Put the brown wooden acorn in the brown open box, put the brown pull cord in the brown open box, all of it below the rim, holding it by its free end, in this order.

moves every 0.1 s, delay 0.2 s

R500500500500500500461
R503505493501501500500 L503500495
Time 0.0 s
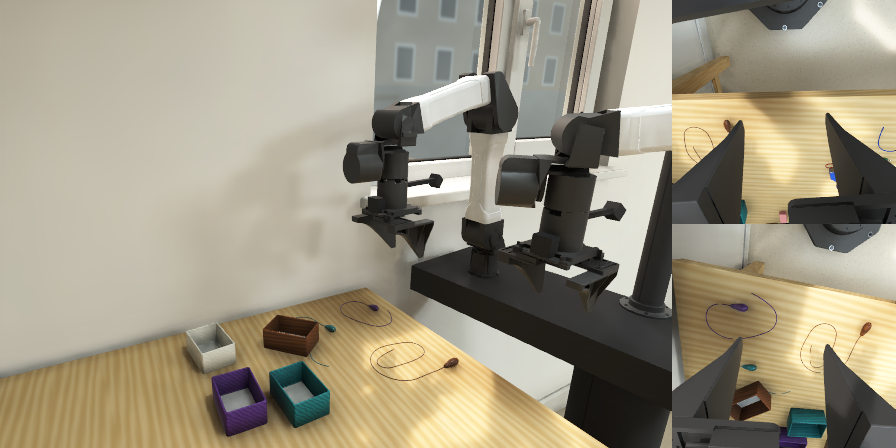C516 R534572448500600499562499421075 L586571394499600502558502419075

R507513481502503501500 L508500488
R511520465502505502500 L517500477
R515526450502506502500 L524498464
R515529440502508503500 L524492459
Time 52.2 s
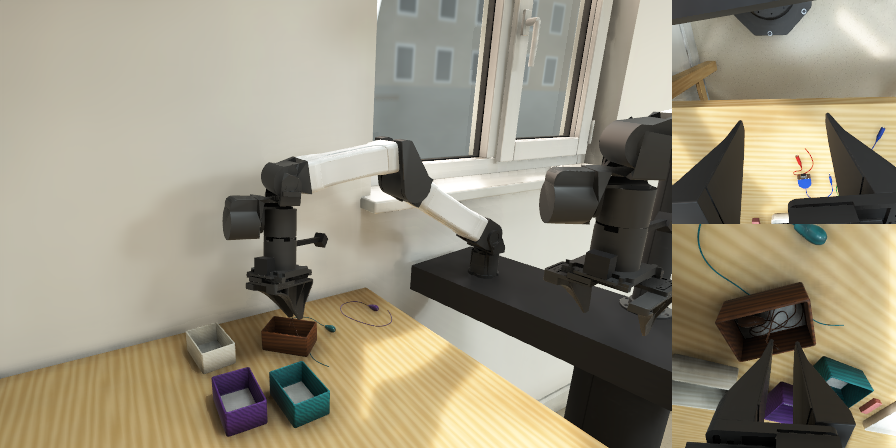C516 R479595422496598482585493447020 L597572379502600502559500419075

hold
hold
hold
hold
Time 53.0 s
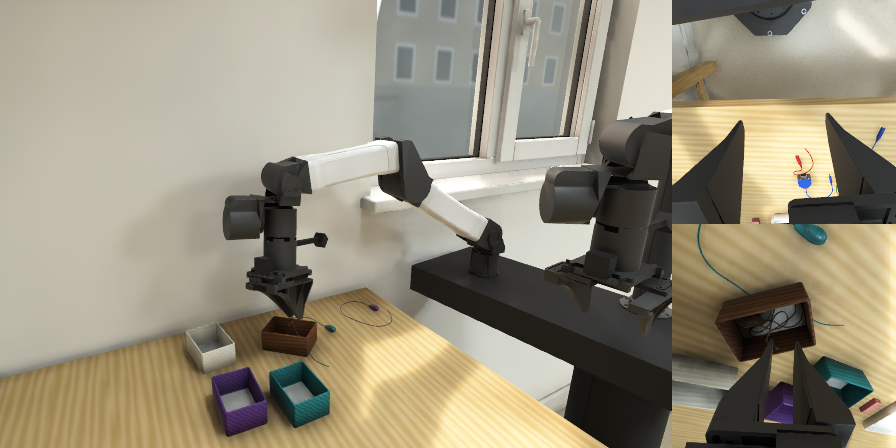C516 R479595422496598482585493447020 L597572379502600502559500419075

hold
hold
hold
hold
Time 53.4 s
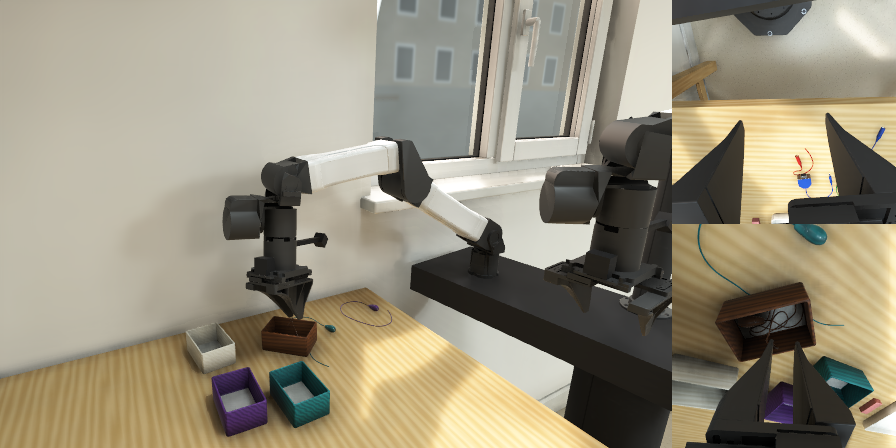C516 R479595422496598482585493447020 L597572379502600502559500419075

hold
hold
R498497502504494505480
R495499502508490510500
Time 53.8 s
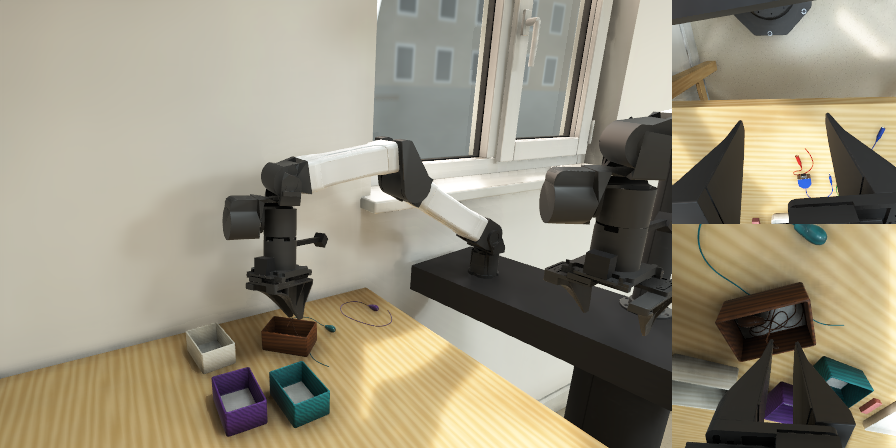C516 R479595422496598482585493447020 L597572379502600502559500419075

R494503503514485515500
R491502503517482519500
R488497500517480523500
R484496499517481524500
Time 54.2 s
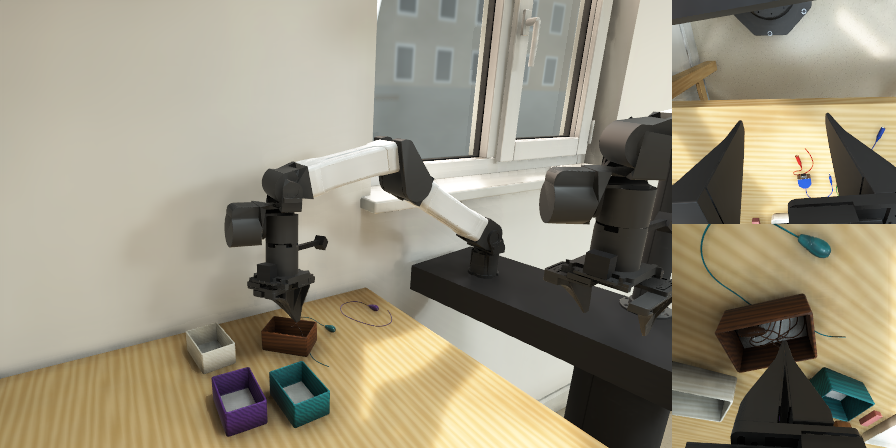C516 R481598424497599487587496451000 L597572379502600502559500419075

R484508504514485520500
R484522507510490514500
R485527508506495510500
R487524505
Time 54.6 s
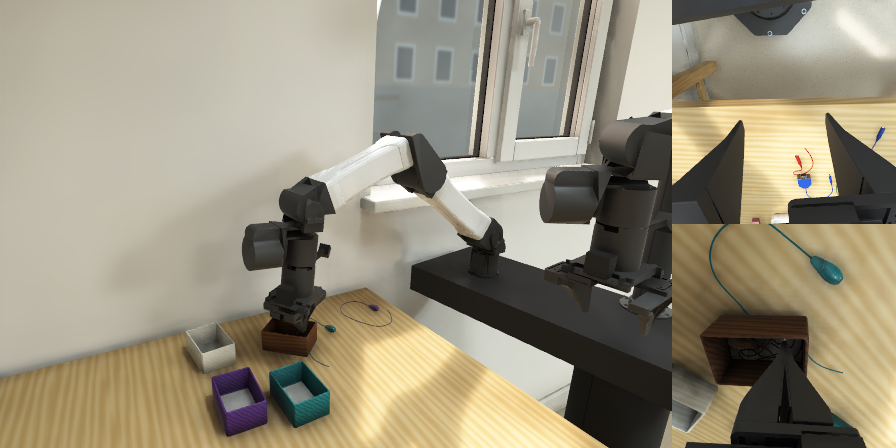C516 R483603424486599502594514467000 L597572379502600502559500419075

R488517502502498506500
hold
R490515500
hold
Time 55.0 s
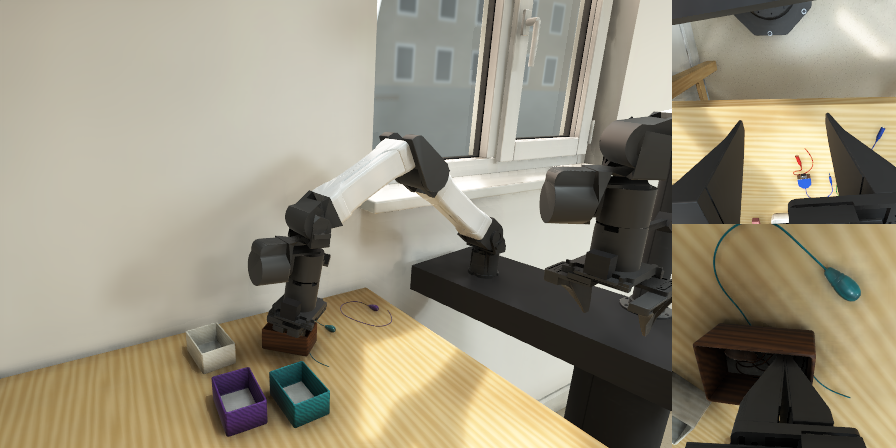C516 R482608426482598506594519471000 L597572379502600502559500419075

hold
R491515500
hold
hold
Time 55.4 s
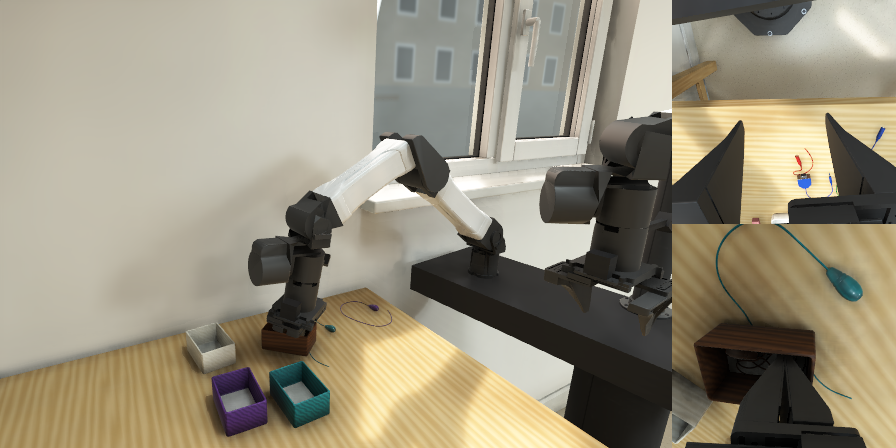C516 R481608426481598507594520471000 L597572379502600502559500419075

hold
hold
hold
hold
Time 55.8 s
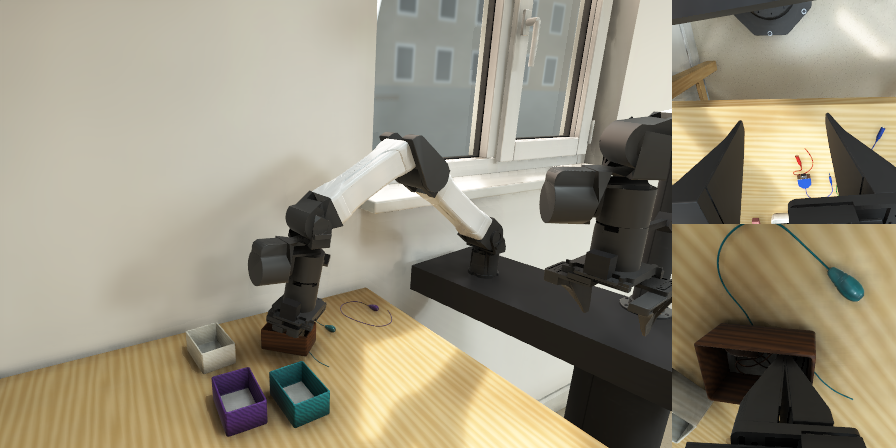C516 R481608426480598507593521471000 L597572379502600502559500419075

hold
hold
hold
hold
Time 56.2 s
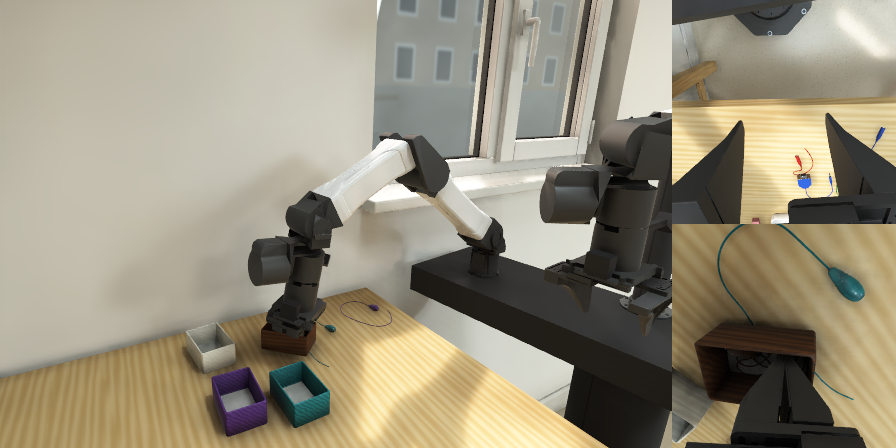C516 R481608426480598507593521471000 L597572379502600502559500419075

hold
hold
hold
hold
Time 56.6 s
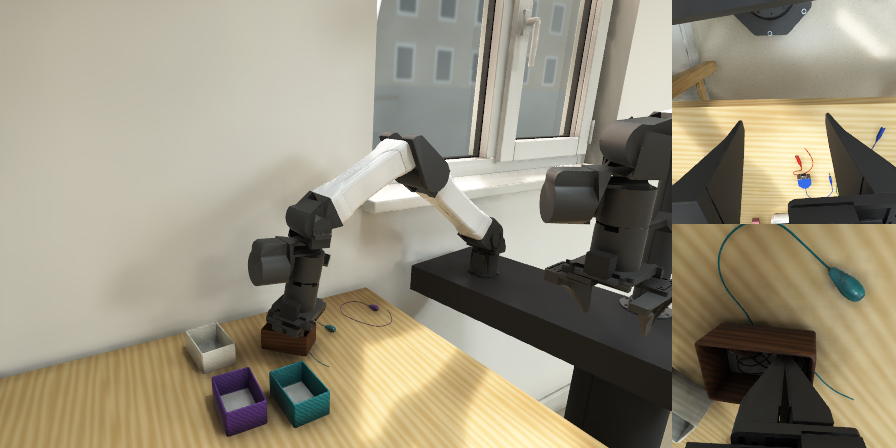C516 R481608426480598507593521471000 L597572379502600502559500419075

hold
hold
hold
hold
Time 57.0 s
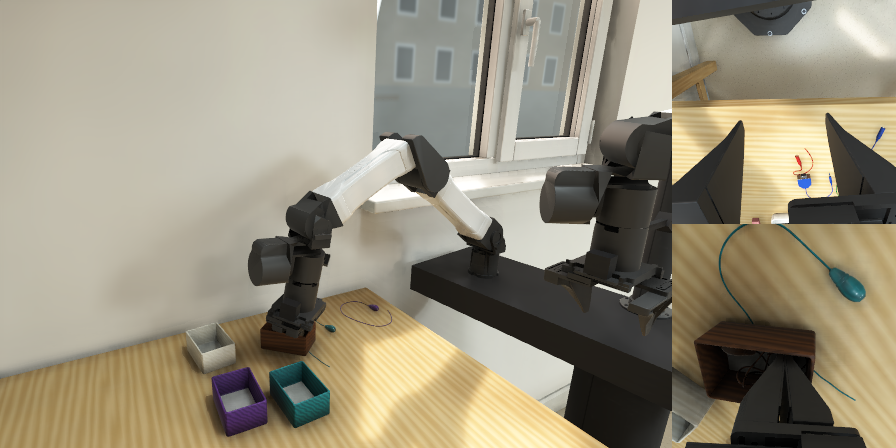C516 R481608426480598507593521471000 L597572379502600502559500419075

hold
hold
hold
hold
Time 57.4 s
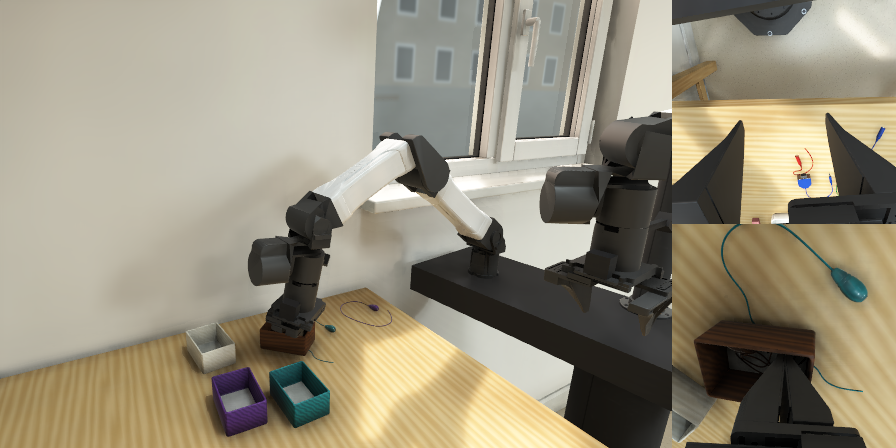C516 R481608426480598508593522471000 L597572379502600502559500419075

hold
hold
hold
hold
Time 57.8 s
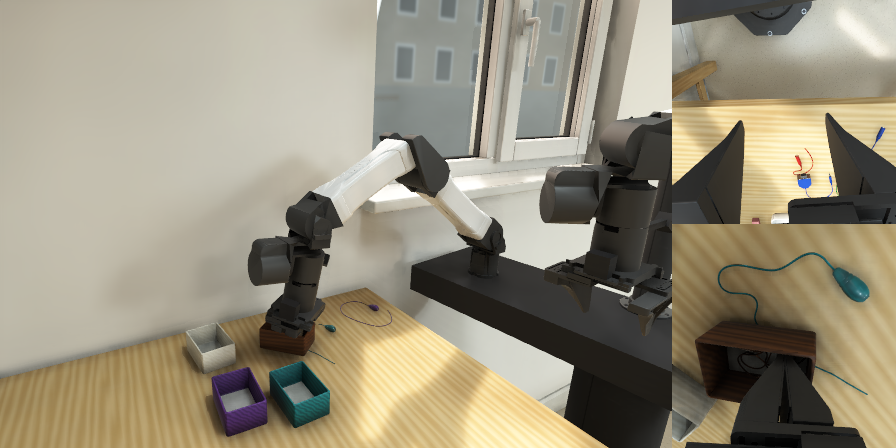C516 R480608426479597508593522471000 L597572379502600502559500419075

hold
hold
hold
hold
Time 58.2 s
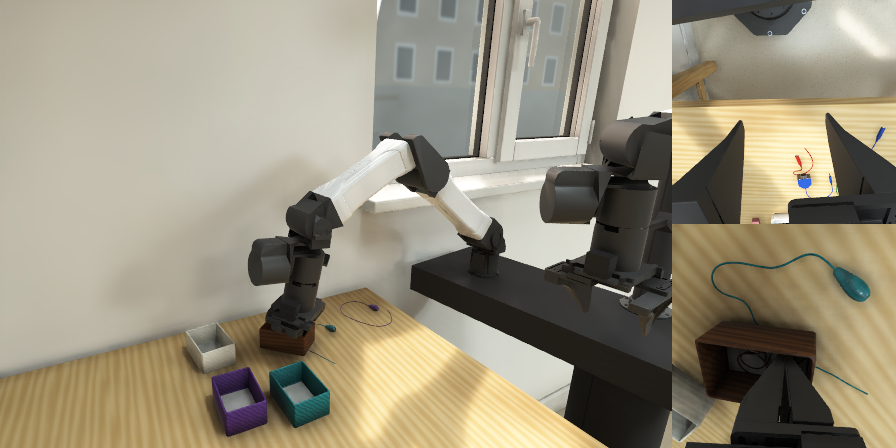C516 R480608426479597508593522471000 L597572379502600502559500419075

hold
hold
hold
hold
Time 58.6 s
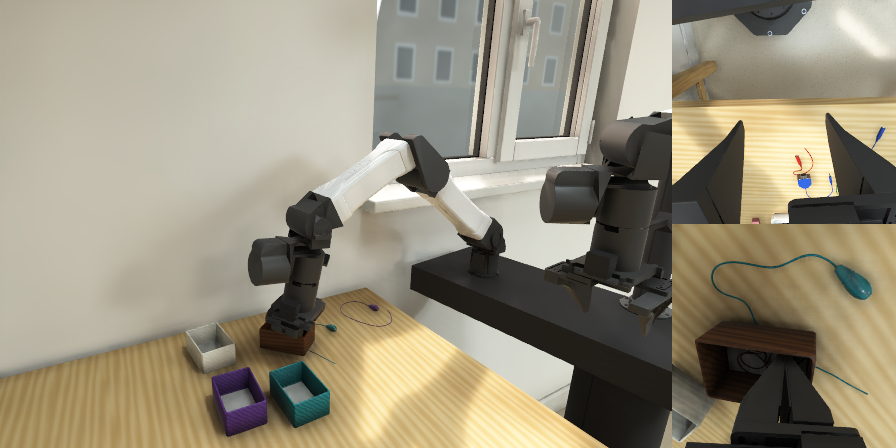C516 R480608426479597508593522471000 L597572379502600502559500419075

hold
hold
hold
hold
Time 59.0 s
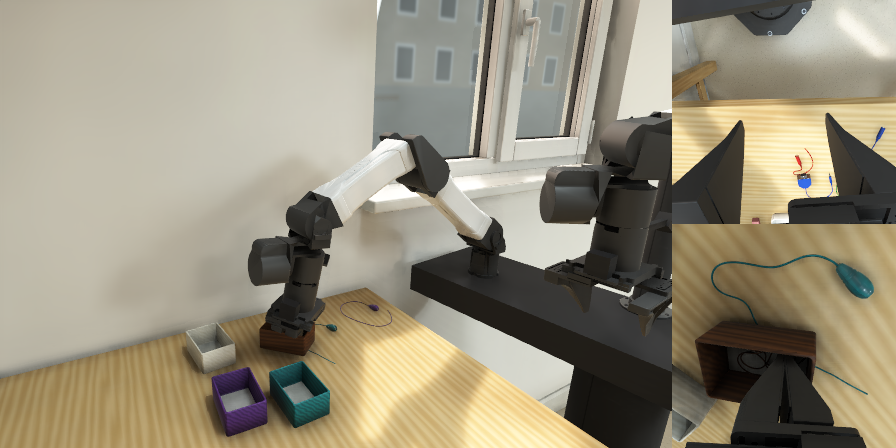C516 R480608426479597508593522471000 L597572379502600502559500419075

hold
hold
hold
hold
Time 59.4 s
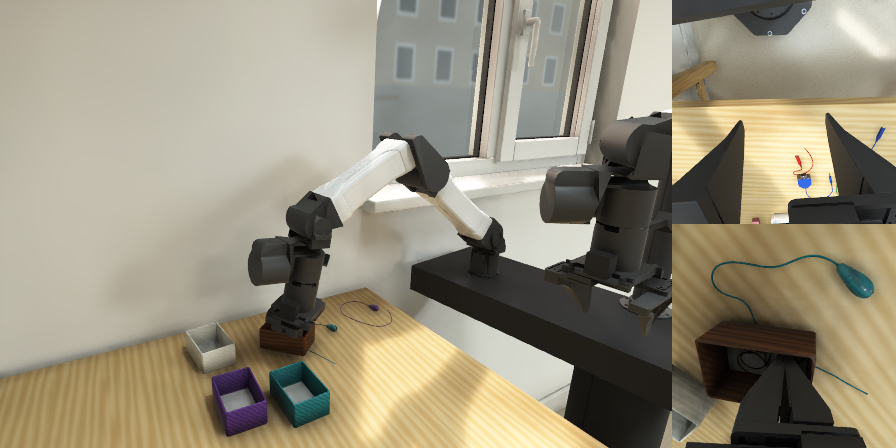C516 R480608426479597508593522471000 L597572379502600502559500419075

hold
hold
hold
hold
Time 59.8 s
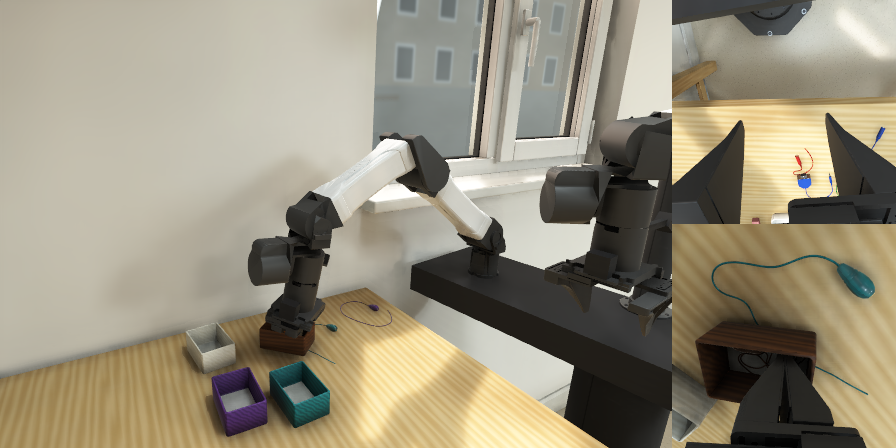C516 R480608426479597508593522472000 L597572379502600502559500419075

hold
hold
hold
hold
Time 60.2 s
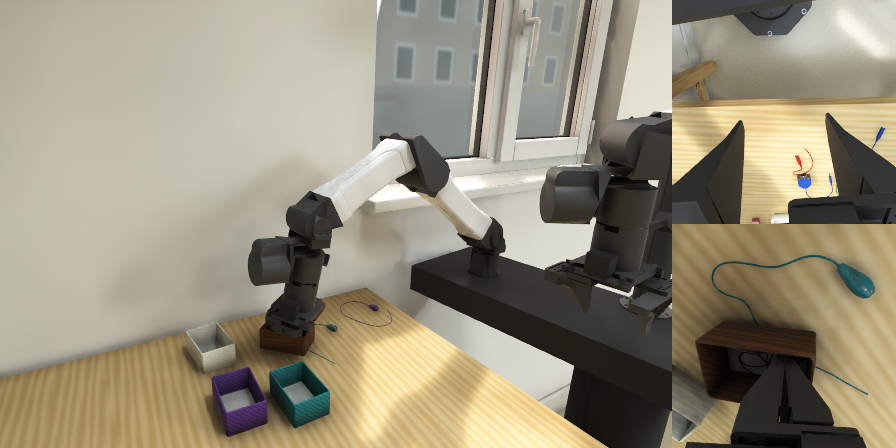C516 R480608426479597508593522472000 L597572379502600502559500419075

hold
hold
hold
hold
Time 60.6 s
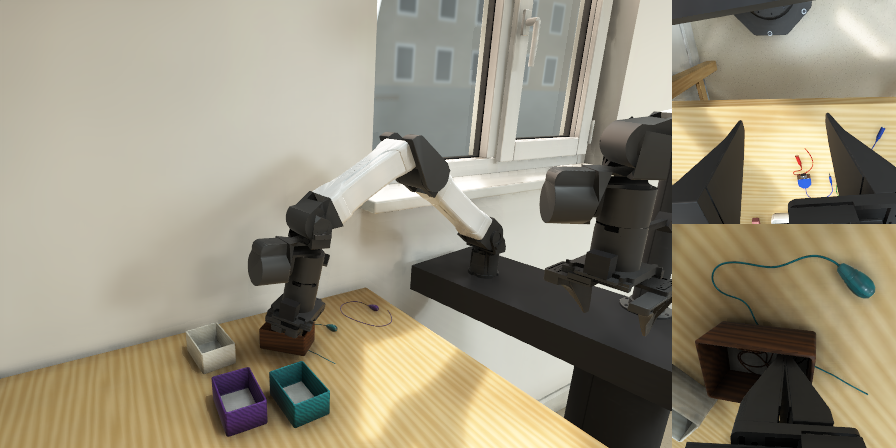C516 R480608426479597508593522472000 L597572379502600502559500419075

hold
R495515499499498501513
hold
hold
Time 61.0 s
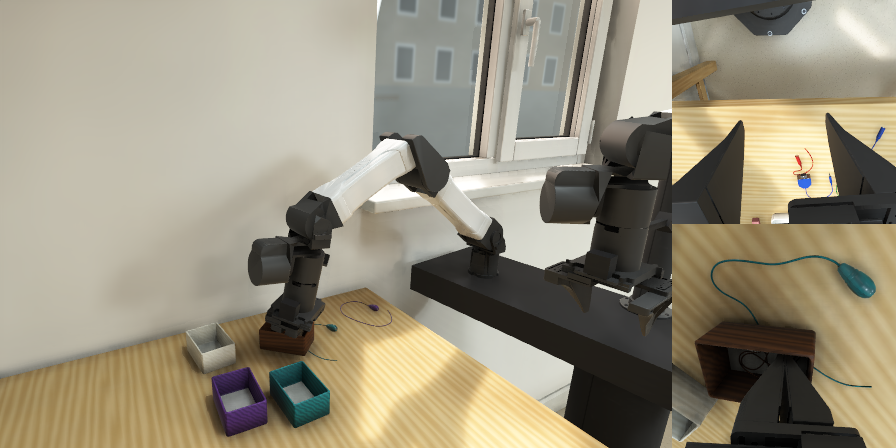C516 R480608426479597508593523472000 L597572379502600502559500419075

hold
hold
hold
hold
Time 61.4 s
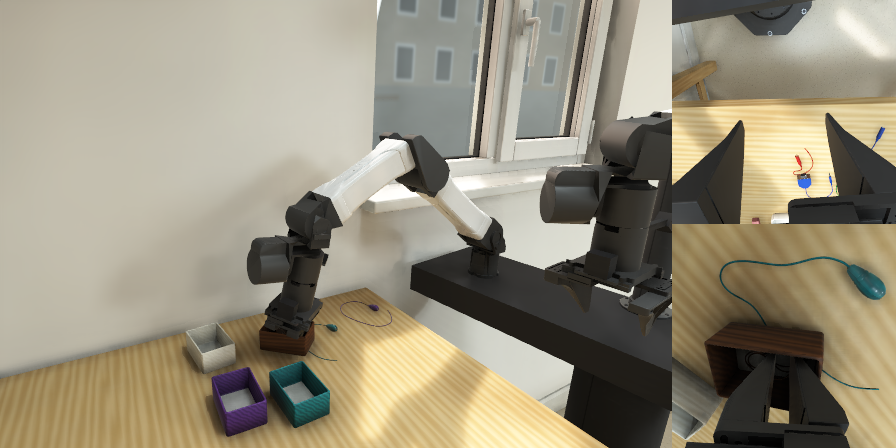C516 R479608427477597508593525472013 L597572379502600502559500419075

hold
R500495499499498498500
R499476501500498496500
R497466500501498495500
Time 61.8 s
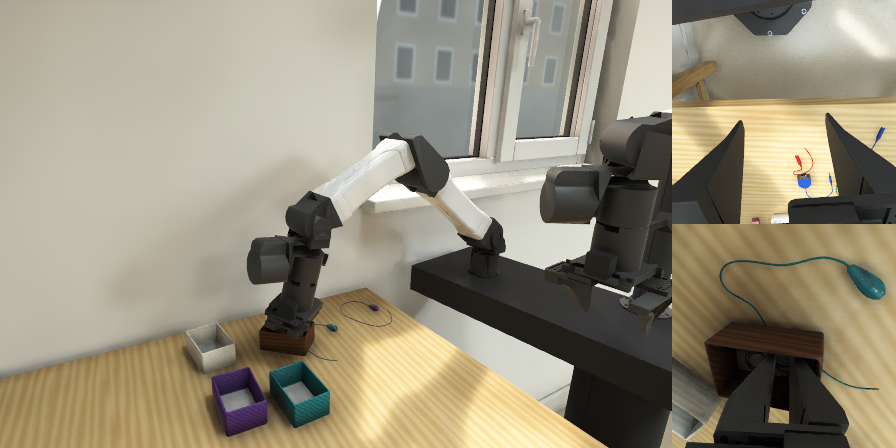C516 R479608427477597508593525472013 L597572379502600502559500419075

R496464500501499495500
R498475501501499494500
hold
hold
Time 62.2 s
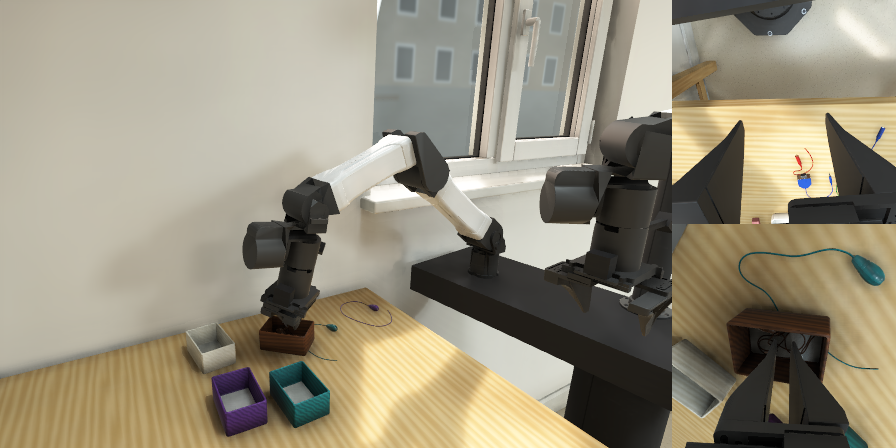C516 R476598425475597507592526472013 L597572379502600502559500419075

hold
hold
hold
hold
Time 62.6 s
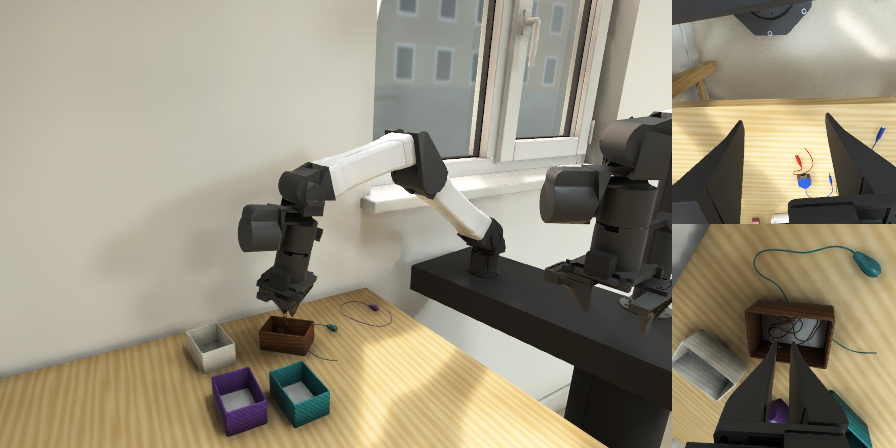C516 R476595426477597508593524472013 L597572379502600502559500419075

hold
hold
hold
hold
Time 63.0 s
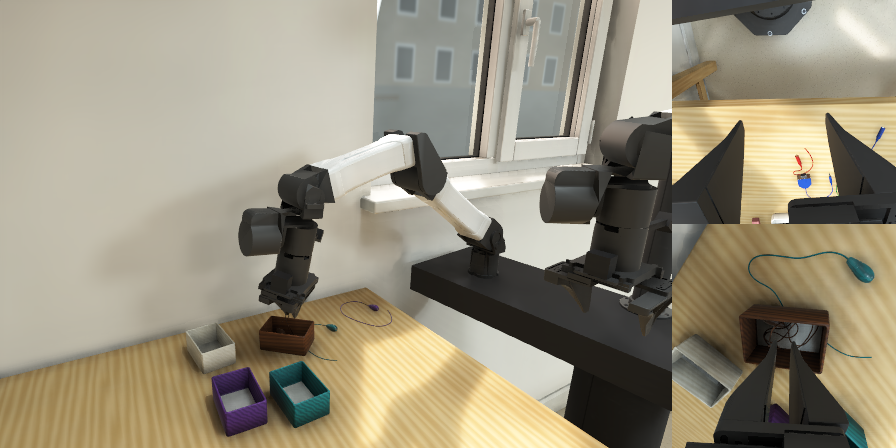C516 R477595426479597509593523472013 L597572379502600502559500419075

hold
hold
hold
hold
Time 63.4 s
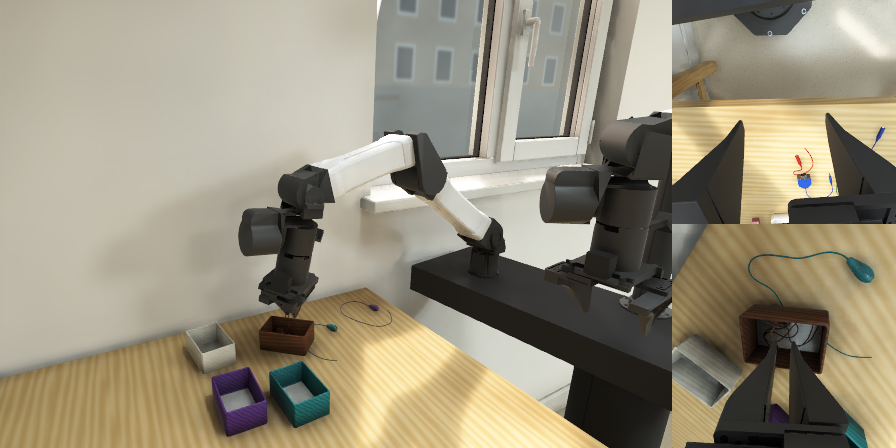C516 R477595426479597509593523472013 L597572379502600502559500419075

hold
hold
hold
hold
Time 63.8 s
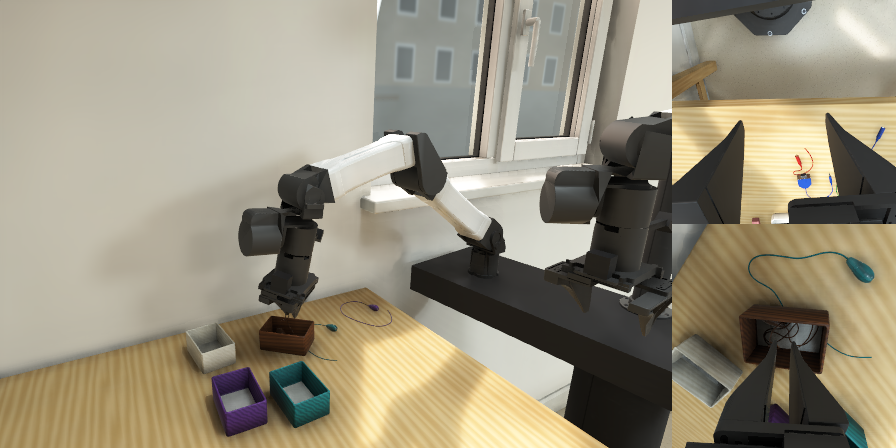C516 R477595426479597509593523472013 L597572379502600502559500419075

hold
hold
hold
hold
